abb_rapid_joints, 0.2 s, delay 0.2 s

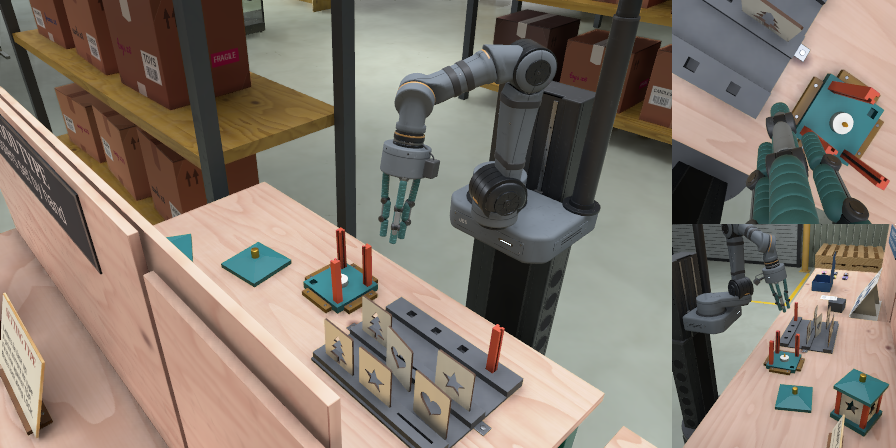R joints -33 63 -12 121 -8 71 -131, 444 1 216, 25 7 -97, 94 -25 22, 30. Torso joints 730. Base. Camera 1196 726 914, -53 -65 -54, -76 65 -3
MoveAbsJ [-32.6,62.6,-12.1,121.4,-7.8,71.4,-130.6], vmax, fine, tool0;
g_MoveTo 30.4;
Set_torso [729.9];
Set_base [0.0,0.0,0.0];

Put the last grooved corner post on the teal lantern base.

MoveAbsJ [-63.7,75.6,-6.5,121.1,-4.2,57.2,-108.8], vmax, fine, tool0;
